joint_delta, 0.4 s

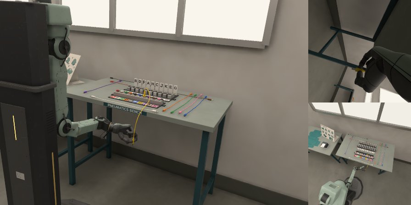R joints 5 -5 85 -79 -67 22, 443 -272 665, -35 -86 -37, 91 -41 8, 0, tips 22 43 128, 26 67 130, 8 54 76, -13 51 67. Torso joints 550. Base. Camera -875 -831 1400, 90 30 -31, 34 -94 7

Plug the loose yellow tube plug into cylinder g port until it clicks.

R461438704505411392500t503516491i502485491m500500500r500500500 B500500500
